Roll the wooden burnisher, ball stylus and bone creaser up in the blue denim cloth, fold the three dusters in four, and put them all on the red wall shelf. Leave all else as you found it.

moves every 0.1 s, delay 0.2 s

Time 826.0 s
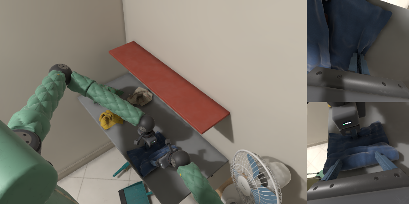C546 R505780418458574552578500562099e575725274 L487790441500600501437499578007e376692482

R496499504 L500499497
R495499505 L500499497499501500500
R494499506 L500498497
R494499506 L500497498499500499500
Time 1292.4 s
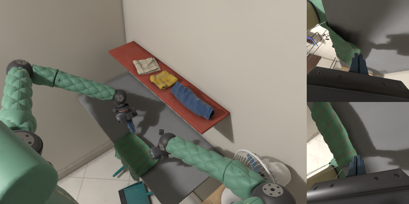C546 R502776416478595522591512540002e577665311 L468776457534581452576507565002e334681474

R514499509 L514500509503500496500
R508499504502500497500 L507498506502500497500
R503499501 L502498501
L500498499
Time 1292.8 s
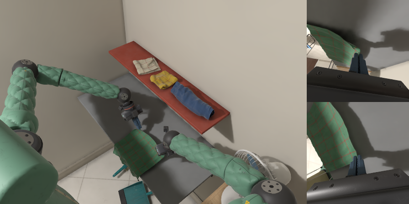C546 R510776422484595527591503541002e577663312 L476776464540581457576497565002e338682475

R500498499 L500498499501499500500
L500498499
hold
hold
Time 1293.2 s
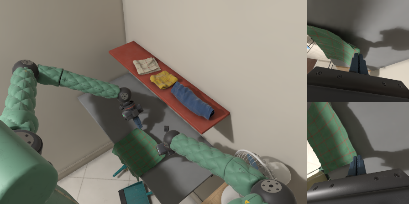C546 R511776423486595528591502541002e577663312 L477776464541581458576495565002e339682475

hold
hold
hold
hold
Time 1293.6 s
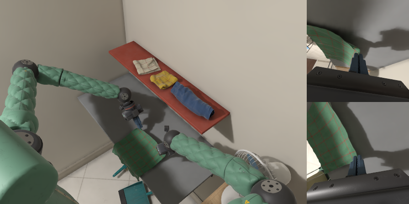C546 R511776423486595528591502541002e577663312 L477776464541581458576495565002e338682475

hold
hold
hold
hold
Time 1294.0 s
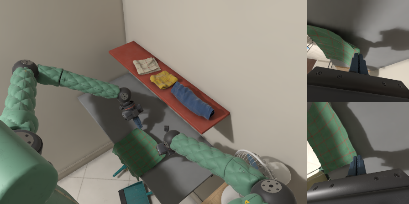C546 R511776423486595528591502541002e577663312 L477776464541581458576495565002e338682475

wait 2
R501499499501500499500 L501498500
R503499501 L503498501501500499500
R507498504502500497500 L507499504502501497500
R511498507504501496500 L511499507504501495500
R513499509505501495500 L514498509505500495500
